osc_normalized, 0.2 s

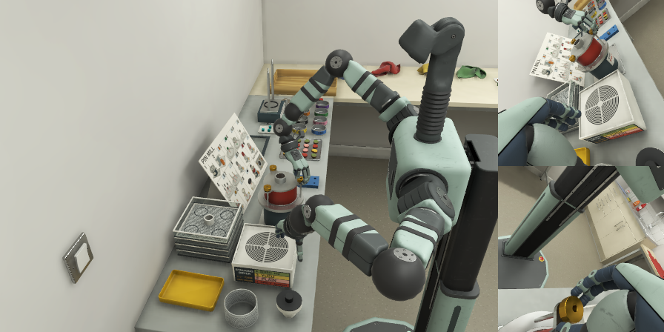R 410 -228 212, 0 0 -100, -67 75 0, 30, tips 12 17 104, 20 61 105, 5 59 105, -9 36 48. L 387 203 293, 0 0 -100, -50 87 0, 81, tips 13 11 103, 18 -89 104, 3 -90 105, -11 -90 102. Base. Camera 290 1048 1118, 20 -81 -55, -98 -20 -5

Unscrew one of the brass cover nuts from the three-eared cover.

[-0.002, -0.008, -0.007, -0.005, 0.003, -0.677, 0.12, -0.005, 0.008, 0.005, 0.000, -0.007, 0.000, 0.000, -0.008, 0.005, 0.000, 0.004, 0.012, -0.002, -0.005, 0.002, 0.000, 0.000, 0.000, -1.00, 0.000, 0.000, 0.000, 0.000, 0.000, 0.000, 0.000, 0.000, 0.000, 0.000, 0.000, 0.000, 0.000, 0.000, 0.000]
